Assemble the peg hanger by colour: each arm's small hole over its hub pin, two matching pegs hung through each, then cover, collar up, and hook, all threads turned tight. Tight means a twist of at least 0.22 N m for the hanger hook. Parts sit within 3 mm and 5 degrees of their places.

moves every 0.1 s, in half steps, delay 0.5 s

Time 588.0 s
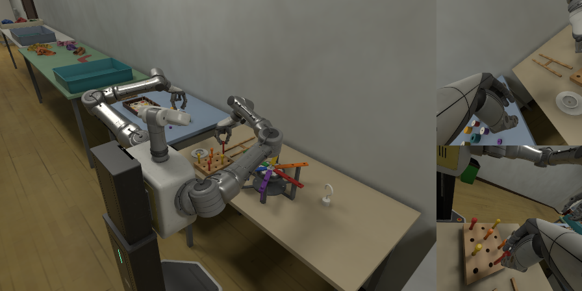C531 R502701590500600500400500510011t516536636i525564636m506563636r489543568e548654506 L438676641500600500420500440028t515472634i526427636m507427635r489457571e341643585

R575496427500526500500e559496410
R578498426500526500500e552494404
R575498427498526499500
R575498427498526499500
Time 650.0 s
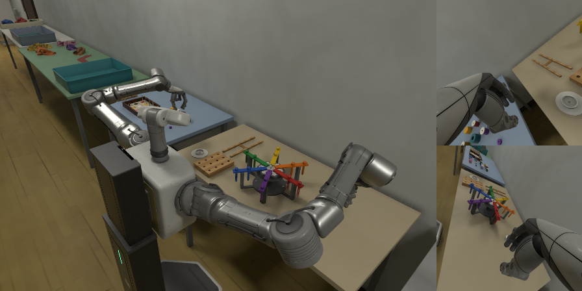C531 R604676441500600500500500600034t514526634i526576635m507575636r489543571e540637363 L438676641500600500420500440028t515472634i526427636m507427635r489457571e341643585

hold
L503502495500504500500t499503500i500497500m500497500
L507506489500510500500t499507500i500493500m500493500
L516514479500522500500t498510500i500490500m500490500
L525520469500532500500t498511500i500489500m500489500
L535526462500542500500t498511500i500489500m500489500
L543532454501550498500t498510500i500490500m500490500
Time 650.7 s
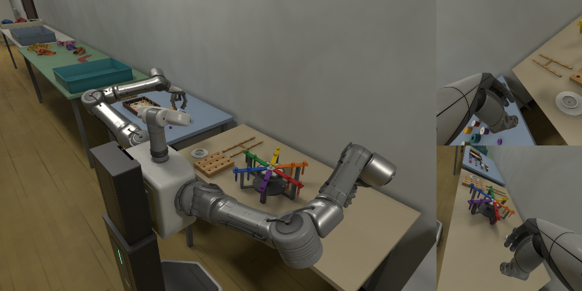C531 R604676441500600500500500600034t514526634i526576635m507575636r489543571e539636363 L438676641500600500420500440028t515472634i526427636m507427635r489457571e341643585

L546536450501556498500t498510500i500490500m500490500
L547538446500560500500
L547540446498558499500
L549540447498558499500
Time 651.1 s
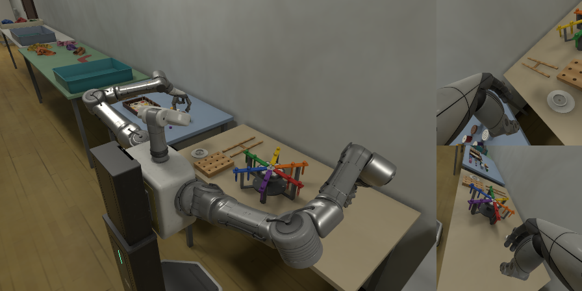C531 R604676441500600500500500600034t514526634i526576635m507575636r489543571e539636363 L443680636500600500410500456052t513483634i526415636m507415635r489457571e342643586

L547548448498556499500
L542560453498552499500
L533568463500540500500
L523572475500528500500
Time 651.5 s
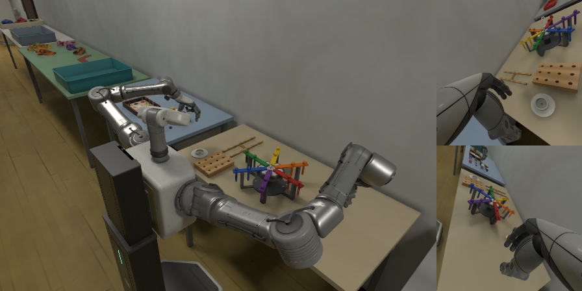C531 R604676441500600500500500600034t514526634i526576635m507575636r489543571e539637363 L453688625500600501400500498074t511494634i526404636m507404635r489457571e347641591

L513572483499518498500
L507572489499512498500
L502568494e523504514
L499560498
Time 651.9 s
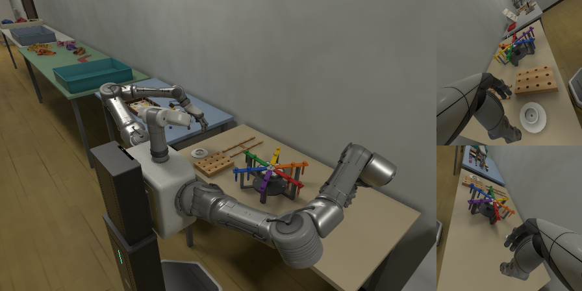C531 R604676441500600500500500600034t514526634i526576635m507575636r489543571e539636363 L464700614500600500407500538076t511495634i526403636m507403635r489457571e358640599

L498544499502500501500
L499528498
L499510498
hold
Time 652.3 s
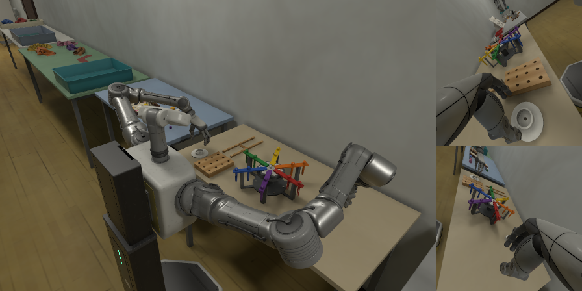C531 R604676441500600500500500600034t514526634i526576635m507575636r489543571e539636363 L467716611500600500413500550076t511495634i526403636m507403635r489457571e365641604

hold
L498498499
hold
hold
